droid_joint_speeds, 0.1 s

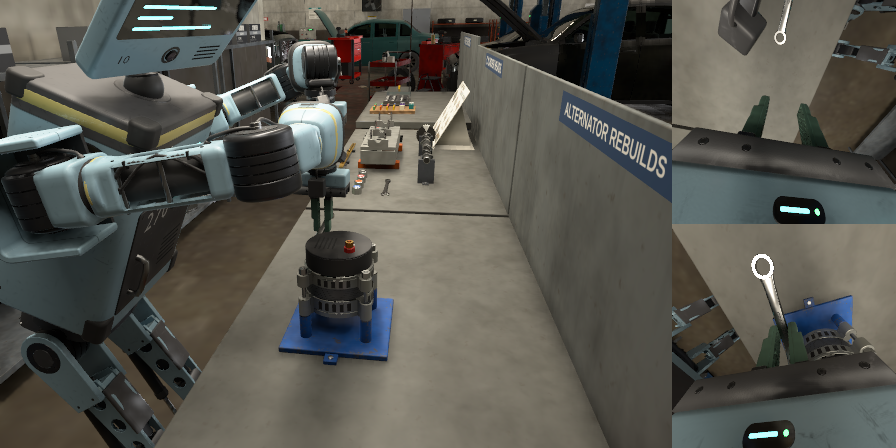R joints 122 4 -93 94 99 -87 6, 414 64 1000, -1 0 -100, 99 -11 -1, 13. L joints 133 51 -85 120 111 -101 -19, 394 216 1113, 0 0 -100, -100 1 0, 40. Torso joints 435. Base. Camera 569 -885 1397, -12 92 -38, 99 12 -2

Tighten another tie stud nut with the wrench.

[0.00, -0.01, 0.00, 0.01, 0.00, 0.00, -0.03, 1.00, 0.00, 0.00, 0.00, 0.00, 0.00, 0.00, 0.00, 0.63, 0.000, 0.000, 0.000, 0.00]
